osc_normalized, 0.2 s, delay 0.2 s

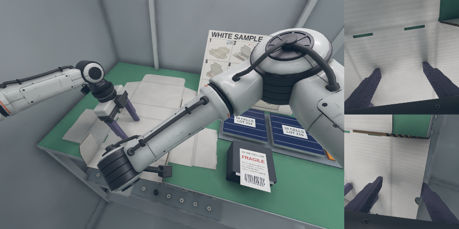R 373 119 881, 44 12 -89, -88 28 -39, 85. L 522 162 878, -6 -28 -96, 98 -21 0, 95. Base. Head 0 48. Camera 147 0 1373, 67 0 -74, 0 -100 0

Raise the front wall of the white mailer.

[0.066, -0.016, 0.078, 0.025, 0.162, 0.041, 0.29, 0.000, 0.000, 0.000, 0.000, 0.000, 0.000, -0.48, 0.000, 0.000, 0.000, 0.000, 0.000]
